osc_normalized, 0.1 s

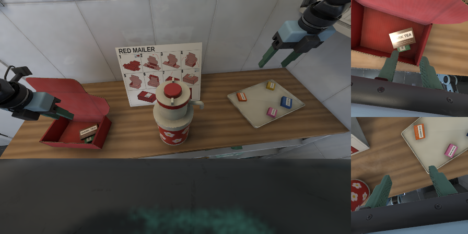R 535 -344 311, 21 -2 -98, 1 -100 2, 70. L 385 404 203, 21 0 -98, 1 -100 0, 40. Base. Head 0 57. Camera 156 -1 554, 54 0 -84, 0 -100 0

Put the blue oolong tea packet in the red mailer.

[0.000, 0.000, 0.000, 0.000, 0.000, 0.000, -0.28, 0.000, 0.000, 0.000, 0.000, 0.000, 0.000, 0.27, -0.002, -0.035, -0.017, 0.000, 0.000]
